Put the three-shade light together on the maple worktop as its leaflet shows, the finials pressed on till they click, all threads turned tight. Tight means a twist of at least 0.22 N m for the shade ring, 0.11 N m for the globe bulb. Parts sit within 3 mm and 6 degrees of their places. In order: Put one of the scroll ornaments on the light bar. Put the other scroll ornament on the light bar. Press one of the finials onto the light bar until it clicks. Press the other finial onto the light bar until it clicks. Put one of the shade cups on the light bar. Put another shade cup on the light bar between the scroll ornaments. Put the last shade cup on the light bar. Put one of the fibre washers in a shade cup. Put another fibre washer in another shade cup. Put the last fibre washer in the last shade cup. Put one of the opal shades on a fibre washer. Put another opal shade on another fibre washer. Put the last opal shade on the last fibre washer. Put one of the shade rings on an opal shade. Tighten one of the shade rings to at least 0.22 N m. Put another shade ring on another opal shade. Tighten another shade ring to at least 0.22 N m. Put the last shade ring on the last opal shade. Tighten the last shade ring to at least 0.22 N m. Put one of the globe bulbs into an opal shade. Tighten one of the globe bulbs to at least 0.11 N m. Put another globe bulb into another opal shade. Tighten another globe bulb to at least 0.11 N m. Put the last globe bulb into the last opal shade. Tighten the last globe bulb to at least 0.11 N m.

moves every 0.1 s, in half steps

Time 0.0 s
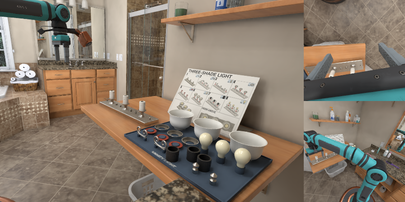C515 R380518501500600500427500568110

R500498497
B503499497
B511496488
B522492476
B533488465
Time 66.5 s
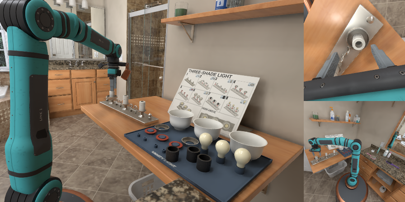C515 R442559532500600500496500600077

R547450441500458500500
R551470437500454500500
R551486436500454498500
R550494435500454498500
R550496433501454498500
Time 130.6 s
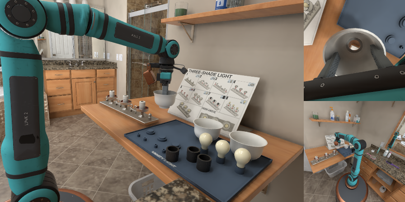C515 R515554472501600500485500401073

R408436575
R405450577
R401466580
R399480582
R398490585
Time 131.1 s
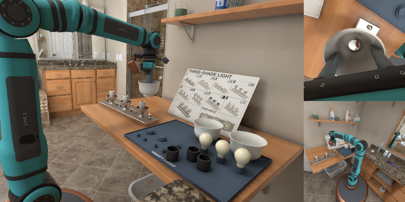C515 R494546489501600500485500401073

R398496585
R396498585
R397498583
R395498583
R397498583502502502500
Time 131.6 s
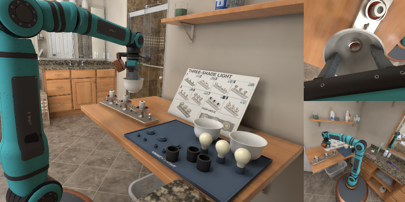C515 R472546507501600500485500401073

R396498585
R396498585
R396498584500500502500
R400500581
R403502577
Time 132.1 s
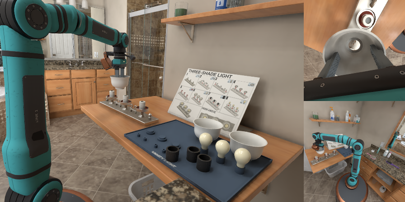C515 R451546526500600500484500401073

R416508568
R430514556
R452516538
R467516524
R482510513
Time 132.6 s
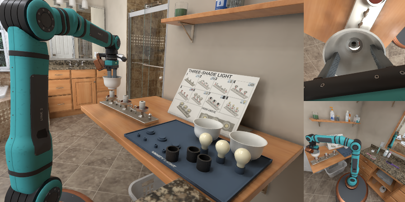C515 R438549536500600500484500401073

hold
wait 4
R499496496
R499494496
hold
hold
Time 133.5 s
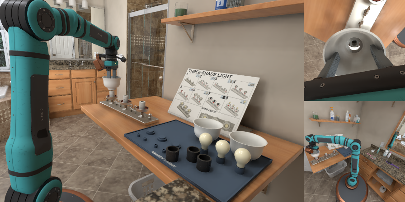C515 R438549536500600500484500401073

hold
R500508498
R500518498
R500522498
R499518496
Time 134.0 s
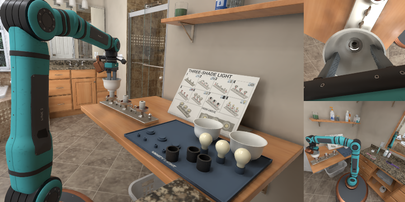C515 R438553536500600500484500401073

hold
hold
R498498498
hold
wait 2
R500512498
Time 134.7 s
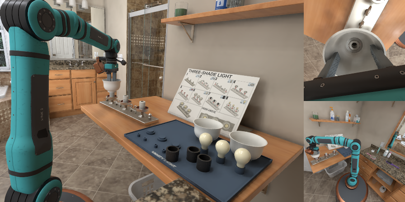C515 R438554536500600500484500401073

R500528498
R500538498
R497538496
R497528496
R497520496
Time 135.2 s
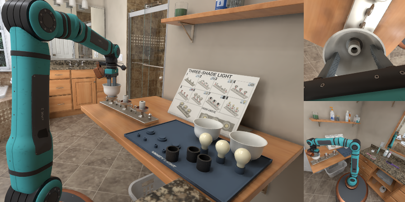C515 R438562536500600500484500401073

hold
R500502498
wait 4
R500500498
hold
hold
R500500498500500500490
hold
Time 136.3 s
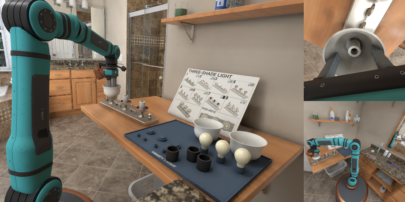C515 R438563536500600500484500401070

hold
hold
R498486498
R498466498
R500442498
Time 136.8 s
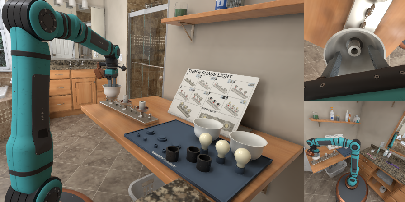C515 R438561536500600500484500401063

R499418496
R507414491
R515422481
R533446466
R553470449
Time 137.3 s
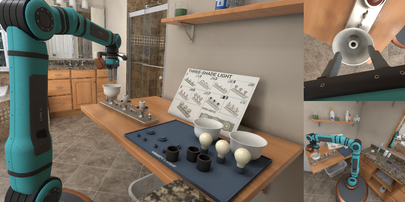C515 R441546534500600500484500401063

R572490432
R586502417
R595508410500502498500
R598510405
R598510405
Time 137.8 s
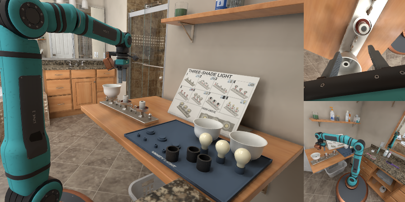C515 R459546517500600500484500401063

R598510407
R598510406
R600510406
R600510406500502498500
R600512406
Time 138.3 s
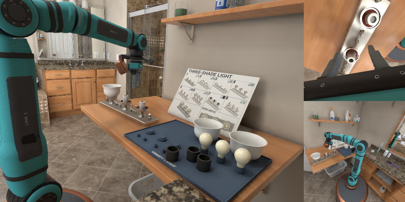C515 R481548497499600500483500401063

R600510406
R599510405
R599510405
R599512405
R601512405498502498500
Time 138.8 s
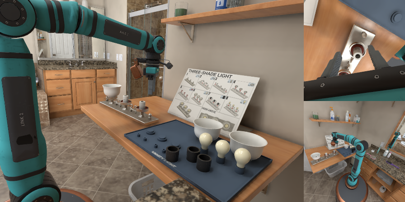C515 R503551477500600501483501402063

R601512405
R601512407
R601512406
R599510407500502498500
R601510406
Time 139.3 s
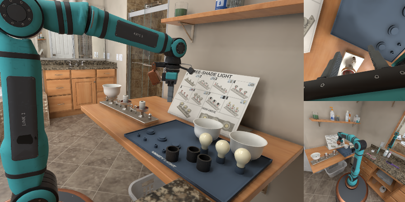C515 R525554457500600501482500402063

R600512406
R600512406
R598512408
R597510410
R590514418498502498500
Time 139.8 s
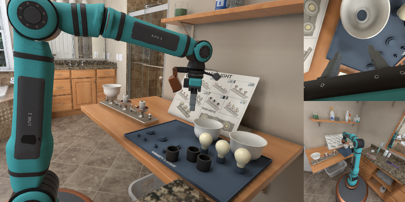C515 R546557438500600501481501402063

R578516428
R559518446
R540516464
R522514479
R510506490500500500500
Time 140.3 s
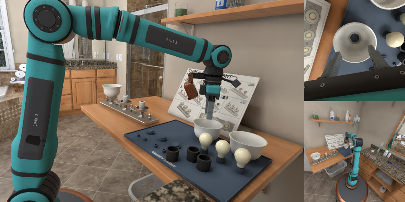C515 R559561426500600500480500402063

hold
hold
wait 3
R496498501
hold
hold
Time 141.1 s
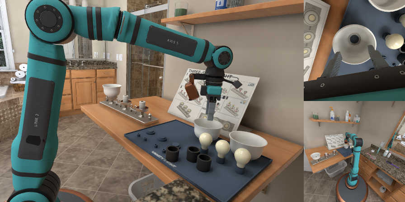C515 R559561426500600500480500402063

hold
R498514500
R498532500
R498550500
R498556500
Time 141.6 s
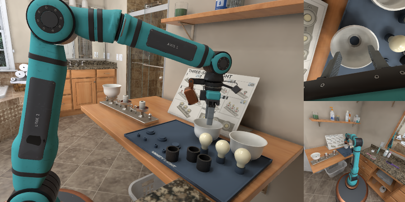C515 R559567426500600500480500402063

R498552500
R498544500
R498530498
R498520498
R498510498
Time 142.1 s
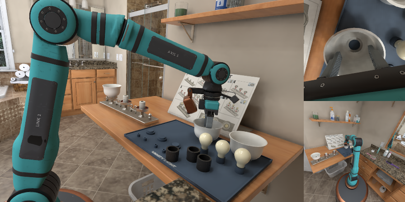C515 R559576426500600500480500402063

R498502500500500500514
R498496500
R498492500
hold
hold
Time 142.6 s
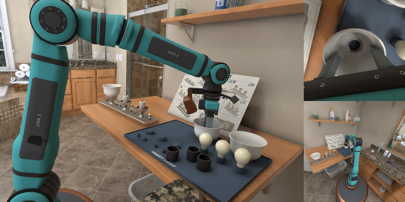C515 R559575426500600500480500402073

hold
hold
R491478506
R480460514
R460446533
R437446551
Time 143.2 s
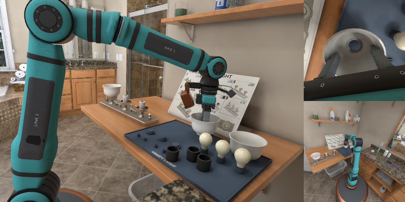C515 R555569430500600500480500402073

R418450569
R406452580
R401452585500502500500
R399454588
R397454586
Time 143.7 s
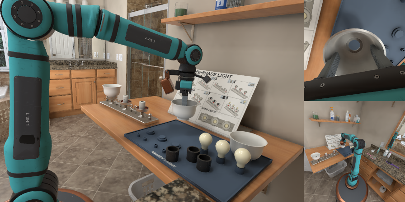C515 R535559447500600499479500402073

R398456587
R398454587
R400454587
R400454587
R398456587
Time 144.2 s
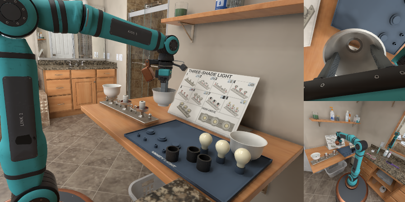C515 R513550466500600499479499402073

R396462587
R396470587
R394480590
R394488590502502500500
R392494590
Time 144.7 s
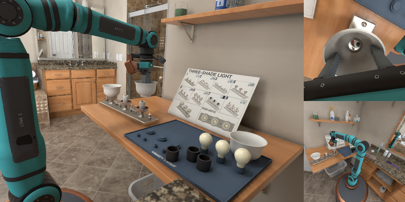C515 R491546486501600499479500402073

R393498591
R395500589
R400502586
R412508575
R426514562
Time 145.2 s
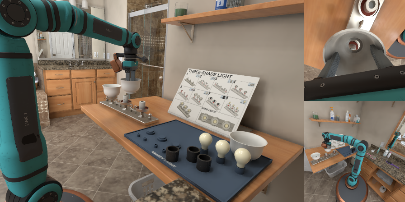C515 R469547504501600499478500402073

R446516545
R463514529
R481510515
hold
hold
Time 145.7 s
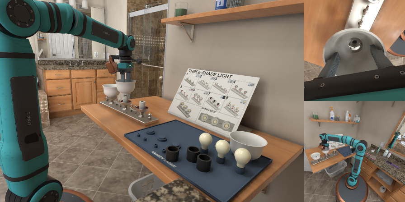C515 R463550509500600500478500402073

hold
R500496498
hold
hold
R501494496
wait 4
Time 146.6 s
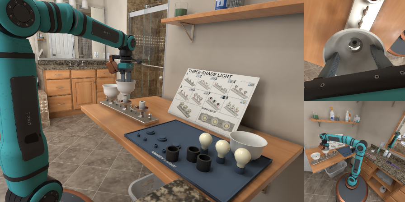C515 R464549509500600500478500402073

R498508498
R497518497
R497522497
R500518498
R500510498
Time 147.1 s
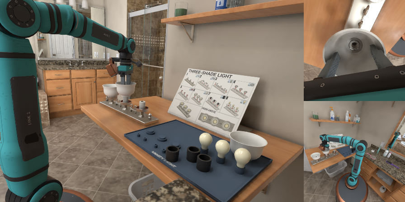C515 R464553509500600500478500402073

hold
hold
hold
R498512498
R498528498
R500540498
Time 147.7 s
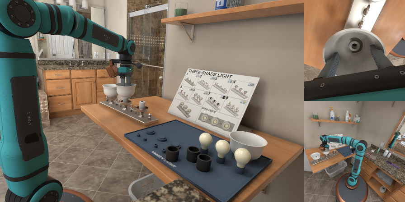C515 R464556509500600500478500402073

R500538498
R499530496
R497518497
R497510497
hold
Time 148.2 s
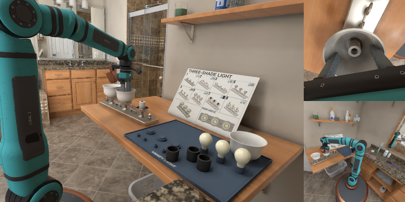C515 R464563509500600500478500402073

R500498498
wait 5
R498500498
hold
hold
R498500498500500500490
hold
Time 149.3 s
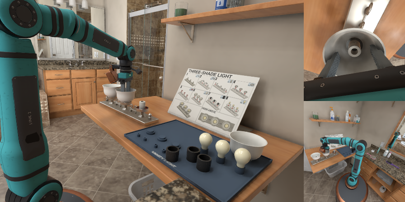C515 R464563509500600500478500402063

hold
hold
R499486496
R499466496
R499440496
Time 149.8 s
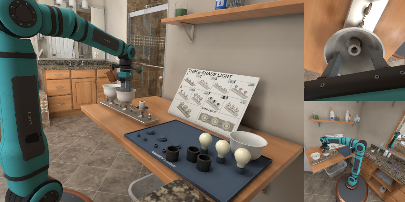C515 R464560509500600500478500402063

R501418496
R507412492
R517422482
R533446466
R553472445
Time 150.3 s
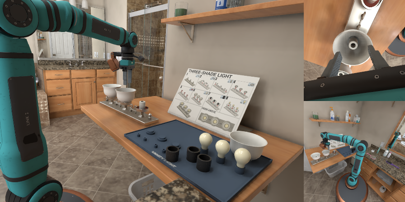C515 R467545505500600500479500402063

R574492426
R587502413
R594508406
R597510403
R599512402
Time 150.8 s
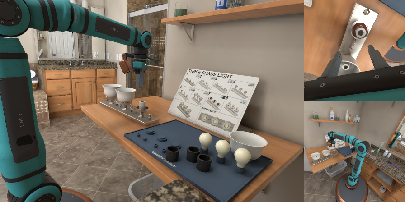C515 R487546487499600501479500402063

R599512402
R599512402
R599510402
R599510402
R601512402
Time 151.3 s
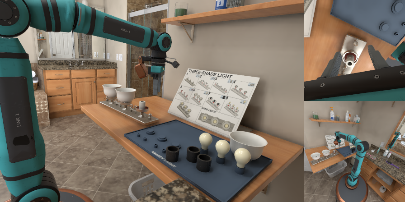C515 R509549466499600501479501402063

R601512402
R599512402
R599512402
R600512404
R600512404
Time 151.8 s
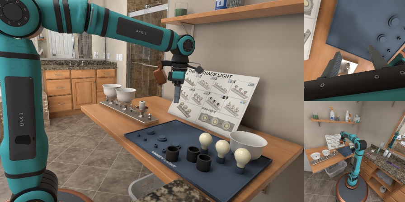C515 R531552445499600501479501402063

R600512404
R599512402
R601512402
R602510404
R600512404
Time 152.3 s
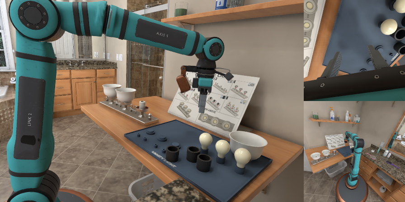C515 R552554425500600501479501402063

R600510404
R600512404
R600512404
R598512407
R590512415500502498500
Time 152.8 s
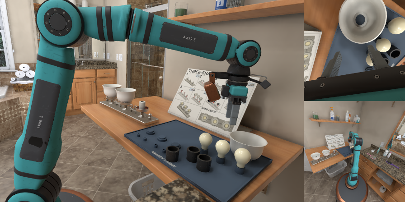C515 R574557404500600501478501402063

R576516428
R557518444
R539518462
R524512478
R510506491498500500500
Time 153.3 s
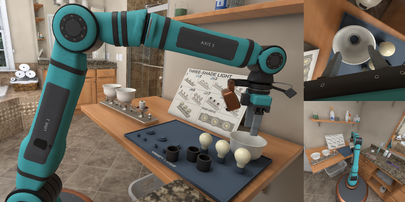C515 R585561394500600501478501403063

hold
R498498500
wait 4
R497496503
R495496503
hold
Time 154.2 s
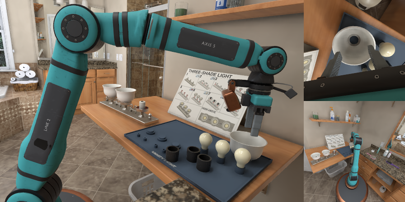C515 R585561394500600500478500403063

hold
hold
R495514503
R493532506
R493548506
R495554503
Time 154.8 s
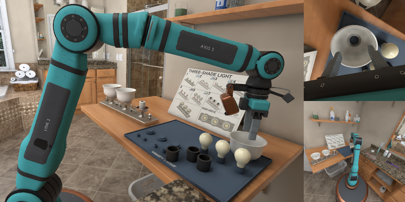C515 R584566395500600500478500403063

R497552503
R498544500
R498532500
R498522500
hold
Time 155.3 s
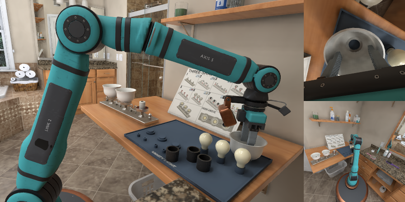C515 R584575395500600500478500403063

R498502500500500500515
R498496500
R498492500
hold
hold
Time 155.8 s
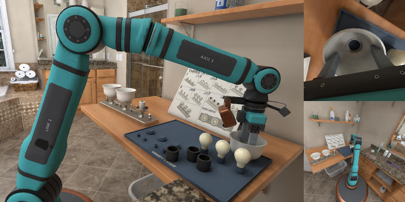C515 R584575395499600500478500403075

hold
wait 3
R493478506
R488458511
R472432523
R459420536
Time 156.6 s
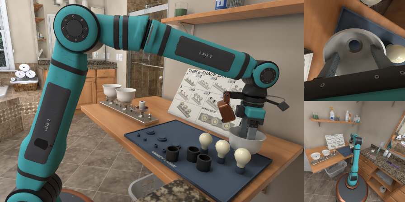C515 R582570397500600500478500403075

R438418553
R425426566
R413442577
R408456583
R403470588
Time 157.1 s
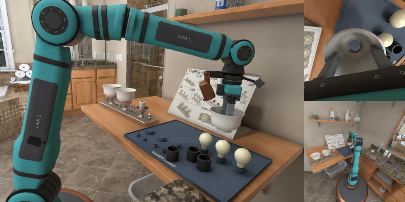C515 R566556411500600500478500403075

R401478588
R399482589
R401482588
R401484588
R401484588
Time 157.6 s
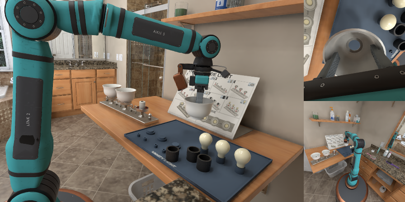C515 R545552430500600500478500403075

R401484588
R401484588
R401484588
R399484589
R399484589502502500500
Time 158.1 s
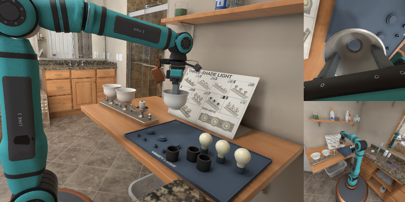C515 R524549449500600499478500403075

R399484589
R402484589
R402484587
R404490587
R407494582
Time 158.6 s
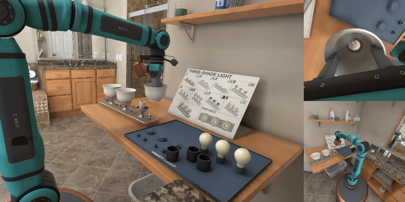C515 R503546469501600500477500403075

R419504573
R434510559
R453516542
R469514526
R482508512
